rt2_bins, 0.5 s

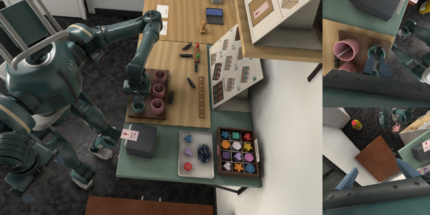R 356 -322 317, 0 0 -100, 0 100 0, 110. L 357 160 93, 1 1 -100, -91 -42 -1, 16. Base. Camera 719 -362 1031, -23 49 -84, 88 48 4

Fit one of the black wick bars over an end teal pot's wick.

0 128 128 128 128 128 128 0 127 128 116 128 128 128 231 128 128 128
